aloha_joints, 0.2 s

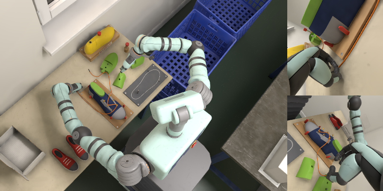R joints 48 63 -33 114 116 -81 -21, 452 -175 970, 19 0 -98, 0 100 0, 8, tips 14 25 90, 15 54 92, 6 37 62. L joints 66 18 -43 37 111 -78 -69, 601 59 799, 17 -3 -98, 18 98 0, 0, tips 15 -33 91, 16 -43 92, 6 -37 59. Torso joints 253. Base. Camera 39 414 2436, 15 -34 -93, -74 -66 12
[1.145, 0.307, -0.748, 0.638, 1.936, -1.368, -1.200, 0.00, 0.015, -0.033, 0.091, 0.016, -0.043, 0.092, 0.006, -0.037, 0.059, 0.833, 1.095, -0.583, 1.982, 2.021, -1.409, -0.362, 0.10, 0.014, 0.025, 0.090, 0.015, 0.054, 0.092, 0.006, 0.037, 0.062, 0.253, 0.000, 0.000, 0.000]

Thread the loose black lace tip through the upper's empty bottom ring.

[1.144, 0.306, -0.748, 0.637, 1.935, -1.366, -1.202, 0.00, 0.018, -0.050, 0.080, 0.020, -0.028, 0.080, 0.006, -0.037, 0.056, 0.833, 1.096, -0.583, 1.982, 2.021, -1.410, -0.362, 0.10, 0.014, 0.024, 0.090, 0.014, 0.054, 0.092, 0.006, 0.037, 0.062, 0.253, 0.000, 0.000, 0.000]
